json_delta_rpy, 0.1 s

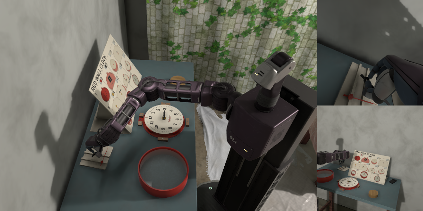R 568 -404 72, 0 0 -100, 45 -89 0, 2, tips 14 28 91, 15 47 92, 6 38 54, -9 36 49, -18 35 44. Base. Camera 756 319 1092, -42 -56 -72, -81 59 1

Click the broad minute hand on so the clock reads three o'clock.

{"arm": {"grip": 0.00}}
